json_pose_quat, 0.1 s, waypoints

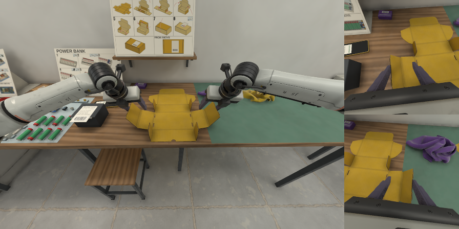R 602 -187 88, 50 8 -86, 1 -100 -9, 76. L 597 179 87, 50 -7 -86, 2 -100 9, 76. Base. Head 0 43. Camera 153 0 456, 73 0 -68, 0 -100 0
{"right": {"position": [0.602, -0.187, 0.088], "rotation": [0.045, -0.965, 0.009, -0.259], "gripper": 0.076}, "left": {"position": [0.597, 0.179, 0.087], "rotation": [0.040, 0.965, 0.020, 0.259], "gripper": 0.076}, "base": [0.000, 0.000, 0.000], "head": [0.000, 0.750]}

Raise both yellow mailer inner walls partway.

{"right": {"position": [0.602, -0.172, 0.113], "rotation": [0.032, -0.965, 0.005, -0.259]}, "left": {"position": [0.597, 0.163, 0.113], "rotation": [0.028, 0.965, 0.014, 0.262]}}
